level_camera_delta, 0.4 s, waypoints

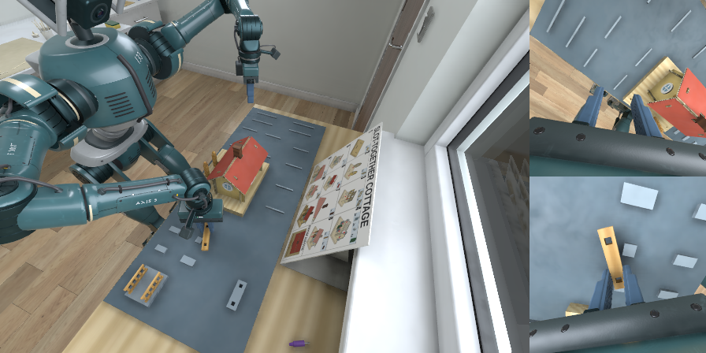R -140 641 337, 1 100 0, -100 1 -5, 17. L -29 448 751, 1 100 -1, 11 -2 -99, 42. Base. Camera 679, 4 76 65, 100 -5 0

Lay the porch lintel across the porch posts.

R495383585500516500492 L500500500 B500500500
